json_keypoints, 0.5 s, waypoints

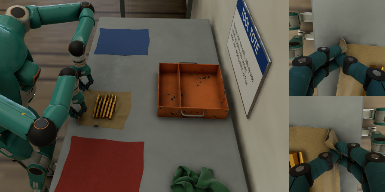R 360 -87 36, 0 0 -100, -100 0 0, 0, tips 0 -3 146, 12 6 147, -12 6 148. L 356 96 37, 0 -1 -100, 100 0 0, 0, tips 0 6 146, 12 -1 147, -12 -2 147. Base. Camera 700 -926 1022, -3 70 -71, 100 4 0
{"right": {"points": [360.0, -86.1, 156.0, 369.6, -86.6, 36.0, 349.6, -86.7, 36.0], "thumb": [0.0, -3.3, 145.9], "index": [11.5, 5.8, 147.3], "middle": [-11.5, 5.8, 148.2]}, "left": {"points": [356.1, 96.9, 156.8, 366.4, 95.6, 36.9, 346.4, 95.7, 36.8], "thumb": [0.0, 6.2, 145.5], "index": [11.5, -1.3, 147.0], "middle": [-11.5, -1.7, 147.0]}, "base": [0.0, 0.0, 0.000]}

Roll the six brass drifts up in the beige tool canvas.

{"right": {"points": [361.9, -86.0, 152.0, 371.6, -86.6, 32.0, 351.6, -86.6, 32.0], "thumb": [0.0, 28.2, 124.2], "index": [11.5, -20.3, 132.3], "middle": [-11.5, -22.4, 132.0]}, "left": {"points": [358.0, 97.0, 152.8, 368.9, 95.7, 32.9, 347.9, 95.8, 32.8], "thumb": [0.0, -24.3, 124.5], "index": [11.5, 23.4, 132.1], "middle": [-11.5, 24.0, 130.8]}, "base": [0.3, 0.0, 0.000]}
